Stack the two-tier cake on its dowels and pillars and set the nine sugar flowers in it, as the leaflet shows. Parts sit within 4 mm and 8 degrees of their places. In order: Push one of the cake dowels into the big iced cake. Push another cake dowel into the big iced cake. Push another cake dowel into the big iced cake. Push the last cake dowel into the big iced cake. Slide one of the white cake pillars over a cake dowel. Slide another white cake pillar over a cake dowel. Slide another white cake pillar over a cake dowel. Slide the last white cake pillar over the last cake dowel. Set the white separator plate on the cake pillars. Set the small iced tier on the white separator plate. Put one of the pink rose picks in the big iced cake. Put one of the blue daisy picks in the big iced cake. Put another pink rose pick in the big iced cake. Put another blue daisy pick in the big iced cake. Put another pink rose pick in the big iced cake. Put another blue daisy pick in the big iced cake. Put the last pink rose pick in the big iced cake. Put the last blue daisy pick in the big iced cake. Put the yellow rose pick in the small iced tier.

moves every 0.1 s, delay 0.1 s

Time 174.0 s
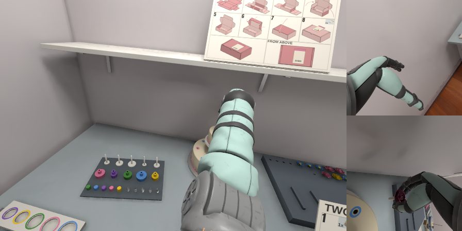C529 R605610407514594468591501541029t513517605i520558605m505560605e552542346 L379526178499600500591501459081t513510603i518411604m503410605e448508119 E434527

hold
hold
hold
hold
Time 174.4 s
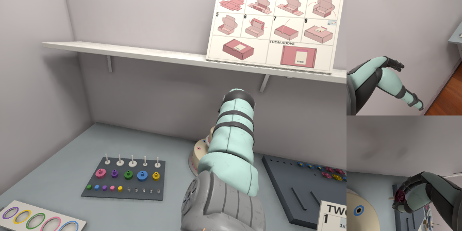C529 R606609407514594468591500541029t513517605i520558605m505560605e554542346 L379527178500600500591500459081t513510603i518411604m503410605e450508119 E434527

R487497504
R470496509
R459494512
R453494514
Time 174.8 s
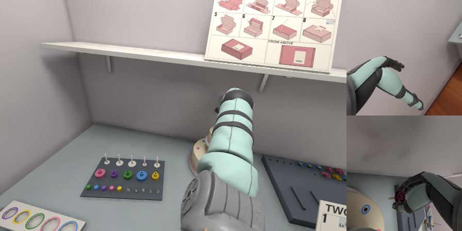C529 R597609411514594469591500541029t513517605i520558605m505560605e552541346 L379527178500600500591500459081t513510603i518411604m503410605e450508119 E434527

R454496514
R460499513
R476508507
R491517502
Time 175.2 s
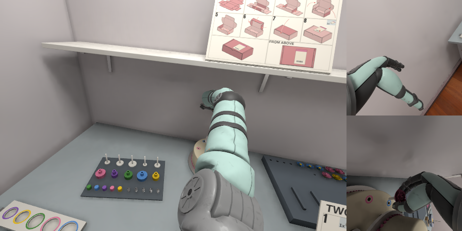C529 R580608417514594469591500541029t513517605i520558605m505560605e548545349 L379527178500600500591500459081t513510603i518411604m503410605e450508119 E434527

R498512499
L501499498
R501498498
hold
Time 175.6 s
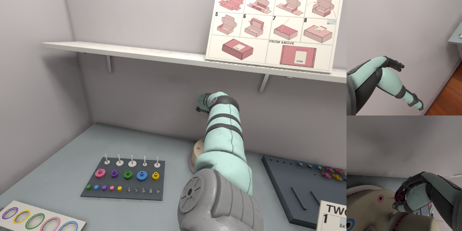C529 R577613417514594468591500541029t513517605i520558605m505560605e546548349 L379527178500600500591500459081t513510603i518411604m503410605e450508119 E434527

R500499499
R497506501
R495511503
R497511502
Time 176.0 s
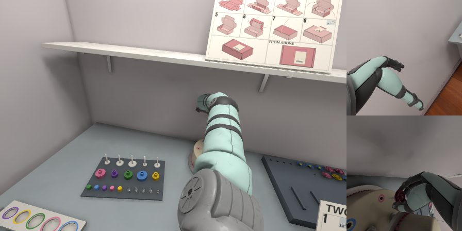C529 R577614418514594468591500541029t513517605i520558605m505560605e546550350 L379527178500600500591500459081t513510603i518411604m503410605e450508119 E434527

R499508500
R500506499
R501505498
R502508496
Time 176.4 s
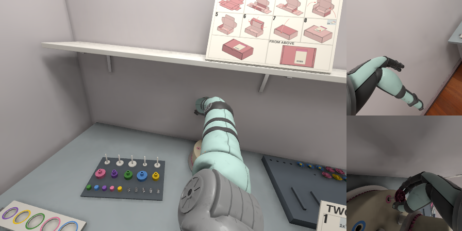C529 R576619418514594468591500541029t513517605i520558605m505560605e544554351 L379527178500600500591500459081t513510603i518411604m503410605e450508119 E434527

R502512495
R502512496
R502510497
R501506498
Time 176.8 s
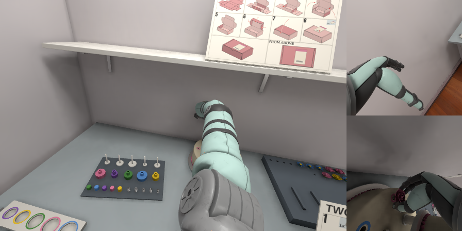C529 R576625417514594469591500541029t513517605i520558605m505559605e544557351 L379527178500600500591500459081t513510603i518411604m503410605e450508119 E434527

hold
Rt500504499i500499500
hold
hold
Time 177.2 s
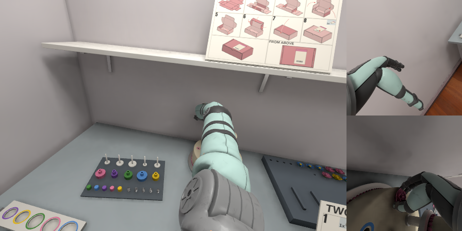C529 R576627417514594468591500541028t513518605i520558605m505559605e544558351 L379527178500600500591500459081t513510603i518411604m503410605e450508119 E434527

hold
hold
R500497499
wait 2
Rt500502500
Rt500501500m500499500
Rt500499500i500501500m500501500
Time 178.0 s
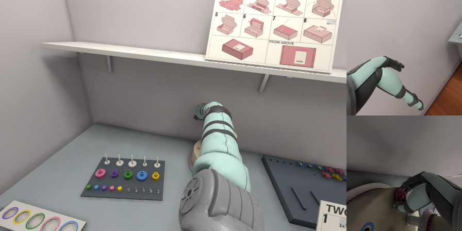C529 R576626417514594469591500541028t513518604i520558605m505559605e544558351 L379527178500600500591500459081t513510603i518411604m503410605e450508119 E434527

Rt500499500i500502500m500502500
Rt500498500i500503500m500502500
Rt500497500i500503500m500503500
Rt500494500i500507500m500506500
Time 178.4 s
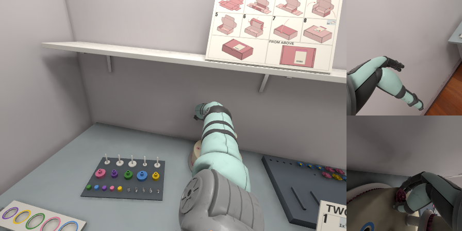C529 R576626417514594469591500541031t513516605i520560605m505561605e544558351 L379527178500600500591500459081t513510603i518411604m503410605e450508119 E434527

Rt500493500i500509500m500508500
Rt500495500m500506500
hold
hold
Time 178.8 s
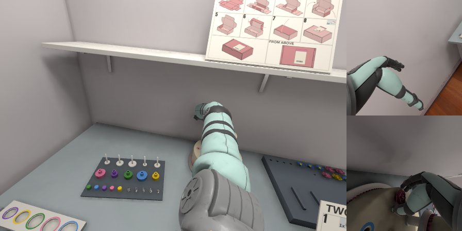C529 R576626417514594468591500541046t513510605i520569605m505569605e544558351 L379527178500600500591500459081t513510603i518411604m503410605e450508119 E434527

hold
R501496499
R501484499
R500471498
R499462498501498500500
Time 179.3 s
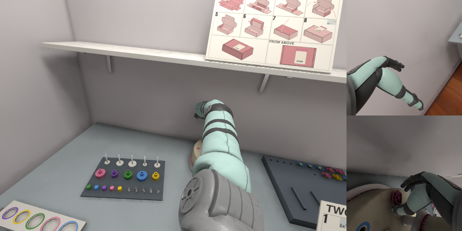C529 R576622417514594469591500541047t513509605i520569605m506569605e544556351 L379527178500600500591500459081t513510603i518411604m503410605e450508119 E434527

R498459498502496501500
R492466501501495501500
R486476504501496501500
R490488503
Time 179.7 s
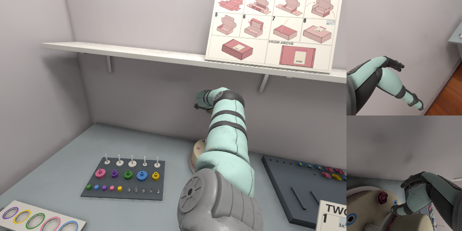C529 R574607418515595471588500547047t513509605i520569605m505569605e548543348 L379527178500600500591500459081t513510603i518411604m503410605e450508120 E434527

R497495501
hold
hold
hold
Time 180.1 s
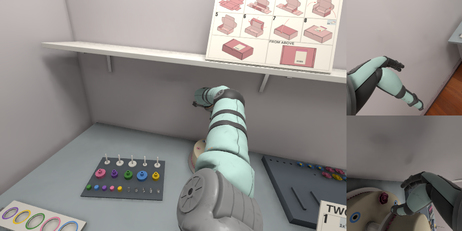C529 R572606419515595472588500547047t513509605i520569605m505569605e548542348 L379527178500600500591500459081t513510603i518411604m503410605e450508119 E434527

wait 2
R500499498
hold
R501498498
hold
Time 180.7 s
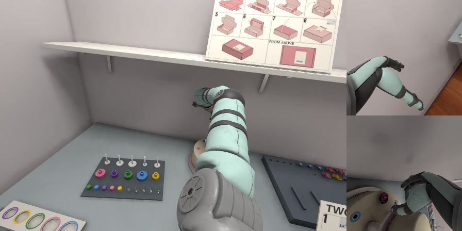C529 R572606419515595472588500547047t513509605i520569605m506569605e548542348 L379527178500600500591500459081t513510603i518411604m503410605e450508119 E434527

hold
B498499499
B493498497
B485495494
B476493490
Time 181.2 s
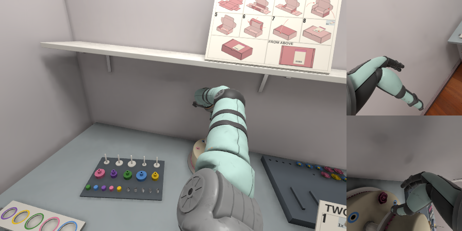C529 R572606419515595472588500547047t513509605i520569605m506569605e549542348 L379527178500600500591500459081t513510603i518411604m503410605e451508119 E434527

B468491486
B462488483
B455486481
B449485478
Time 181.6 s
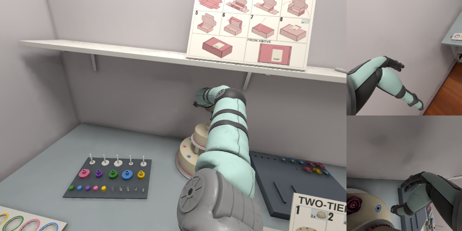C529 R573605418515595472588500547047t513509605i520569605m505569605e549541348 L380527178500600500591500459081t513510603i518411604m503410605e451508119 E434527

B445484476
B441482474
B437482473
B435481472
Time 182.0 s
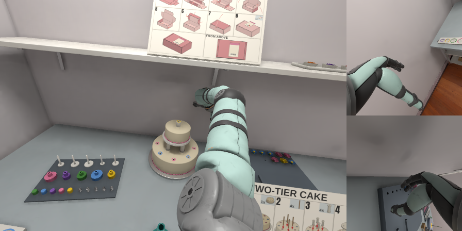C529 R573606418515595472588500547047t513509605i520569605m505569605e549542347 L380527178500600500591500459081t513510603i518411604m503410605e451508119 E434527

B434481471
B434481471
B436481472
B437481473
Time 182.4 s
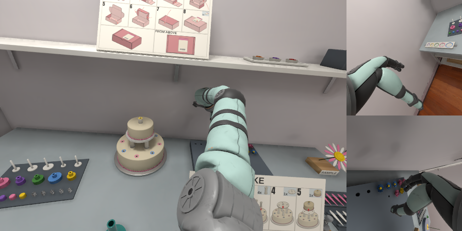C529 R572606418515595472588500547047t513509605i520569605m505569605e548542347 L379527178500600500591500459081t513510603i518411604m503410605e449508119 E434527

B440483474
B444484476
B450485478
B455486480
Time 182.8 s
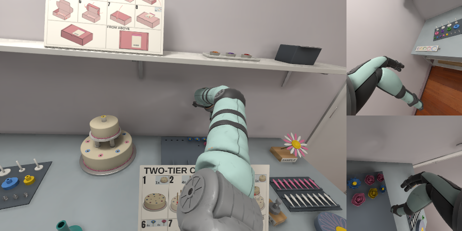C529 R572606418515595472588500547047t513509605i520569605m505569605e547541348 L379527178500600500591500459081t513510603i518411604m503410605e449508119 E434527

B461488483
B468491487
B476493490
B484495493
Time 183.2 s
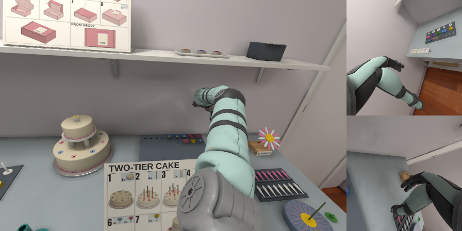C529 R571606419515595472588501547047t513509605i520569605m505569605e547542348 L379527178499600500591500459081t513510603i518411604m503410605e448508119 E434527

B492497496
hold
hold
hold
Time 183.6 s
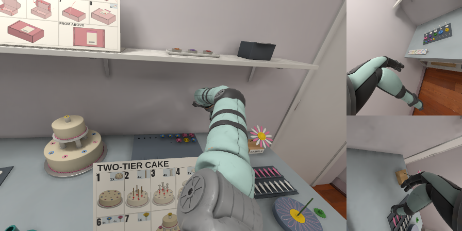C529 R571606419515595472588500547047t513509605i520569605m505569605e547542348 L379527178500600500591500459081t513510603i518411604m503410605e449508120 E434527

hold
hold
hold
hold
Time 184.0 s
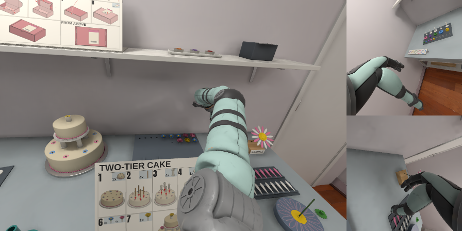C529 R572606419515595472588500547047t513509605i520569605m505569605e548542348 L379527178500600500591500459081t513510603i518411604m503410605e450508119 E434527

hold
hold
R498499499
R490503503501496501500
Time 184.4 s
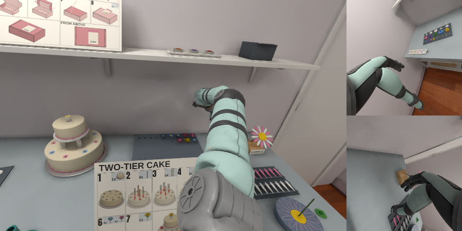C529 R572606419515595472588500547047t513509605i520569605m505569605e548542348 L379527178500600500591500459081t513510603i518411604m503410605e450508119 E434527

R480508508502492501500
R471512511503489501500
R464515513504488502500
R462518514504487503500
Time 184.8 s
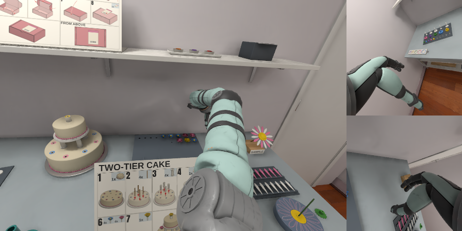C529 R563610422517596476583500556047t513509605i520569605m505569605e546544349 L379527178500600500591500459081t513510603i518411604m503410605e450508119 E434527

R465521513503486503500
R474525509503487503500
R485528505503489503500
R494526502502492502500
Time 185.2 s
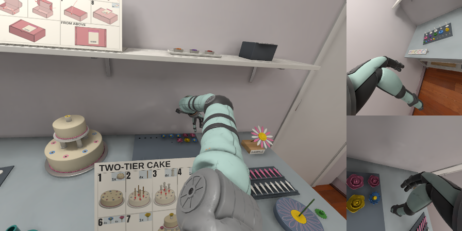C529 R549620429517597484570500572047t513509605i520569605m505569605e542549351 L379527178500600500591500459081t513510603i518411604m503410605e450508119 E434527

R499521500501496501500
R501511499501498501500
hold
R501498498
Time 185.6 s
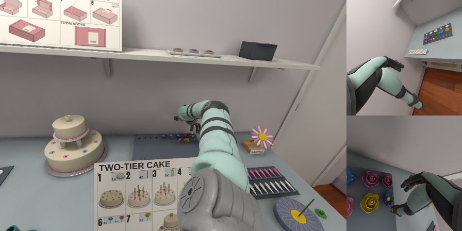C529 R547630430516598487564500577047t513509605i520569605m505569605e541554352 L379527178500600500591500459081t513510603i518411604m503410605e450508119 E434527

hold
R500499498
R500505498500501500500
R501511497
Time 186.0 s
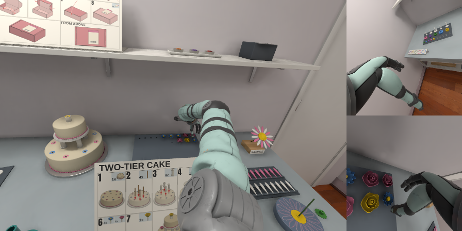C529 R547630429516598487563500577047t513509605i520569605m505569605e541554352 L379527178500600500591500459081t513510603i518411604m503410605e450508119 E434527

R500516498
R500519499
R501516499
R501510498
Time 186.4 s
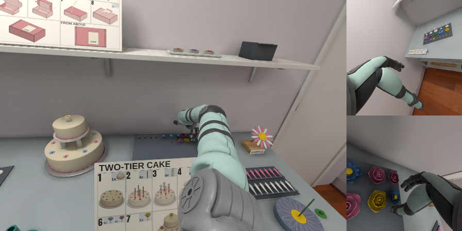C529 R547638429516598487564500577047t513509605i520569605m505569605e539559352 L379527178500600500591500459081t513510603i518411604m503410605e450508119 E434527

R500504498
hold
hold
hold
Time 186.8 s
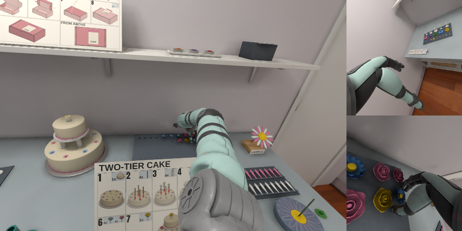C529 R547641429516598487564500577047t513509605i520569605m505569605e539562352 L379527178500600500591500459081t513510603i518411604m503410605e450508119 E434527

hold
R501498499
Rt500506500i500495500m500495500
hold
Ri500495500m500495500
Rt500504500i500495500m500495500
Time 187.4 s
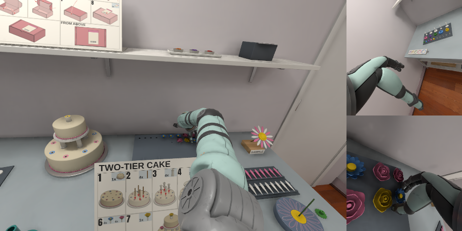C529 R547641429516598487564500577037t513514605i520565605m505565605e539562352 L379527178500600500591500459081t513510603i518411604m503410605e450508119 E434527

R500498499t500504500i500495500m500495500
Rt500504500i500495500m500495500
Rt500504500i500494500m500495500
Rt500501500i500499500m500499500
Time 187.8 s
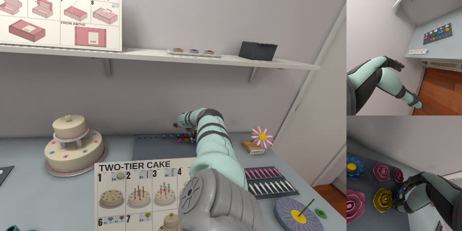C529 R547641429516598487564500577031t513517605i520560606m505560606e539562352 L379527178500600500591500459081t513510603i518411604m503410605e450508119 E434527

Rt500502499i499499499m500499499
hold
R500492499
R500480499i500499500
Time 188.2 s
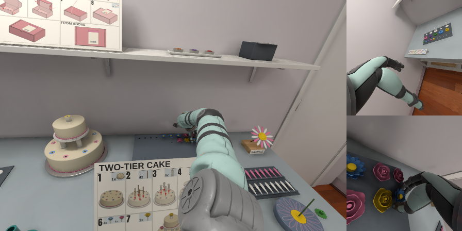C529 R547641429516598487564500577030t513517604i520560605m505560605e539562352 L379527178500600500591500459081t513510603i518411604m503410605e450508119 E434527

R501470499
R501467498500501500500
R501464498500503500500
R501459499500505500500
